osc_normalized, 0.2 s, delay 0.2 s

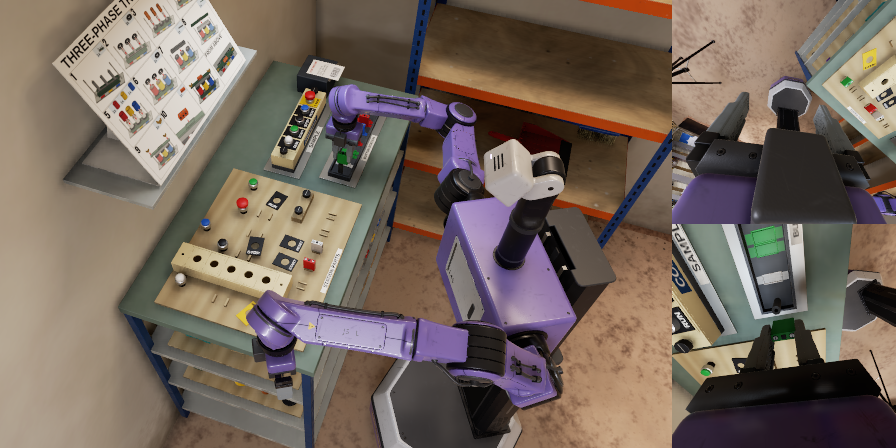R 303 -547 120, 0 1 -100, -87 49 0, 31. L 564 160 320, 0 0 -100, 0 -100 0, 94. Base. Camera 568 611 1397, -13 -58 -81, -98 18 3

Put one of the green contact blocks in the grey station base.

[-0.077, -0.168, -0.121, 0.000, 0.000, 0.000, 0.58, 0.000, 0.000, 0.000, 0.000, 0.000, 0.000, -1.00, 0.000, 0.000, 0.000]
